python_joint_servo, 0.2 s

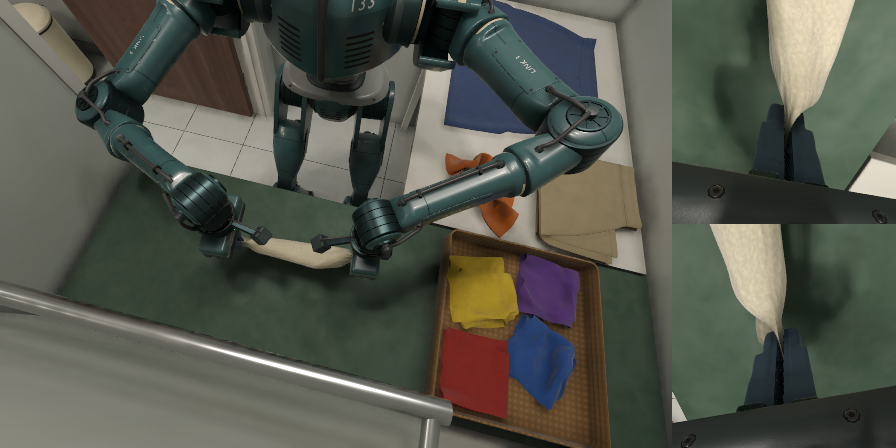R joints 69 30 -68 95 72 -102 -32, 477 -120 905, 1 0 -100, 100 3 1, 3. L joints 100 34 -109 99 96 -76 -26, 466 140 903, 0 0 -100, -100 -3 0, 3. Torso joints 371. Base. Camera 638 89 1530, -36 -2 -93, -17 99 5
right.servo_j([1.205, 0.518, -1.181, 1.665, 1.261, -1.786, -0.553])
right.gripper.move(0.003)
left.servo_j([1.739, 0.600, -1.902, 1.724, 1.678, -1.319, -0.453])
left.gripper.move(0.003)
torso.move(0.371)
base.move(0.000, 0.000, 0.000)

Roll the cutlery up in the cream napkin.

right.servo_j([1.213, 0.495, -1.181, 1.639, 1.259, -1.789, -0.538])
right.gripper.move(0.004)
left.servo_j([1.750, 0.600, -1.912, 1.686, 1.696, -1.319, -0.504])
left.gripper.move(0.004)
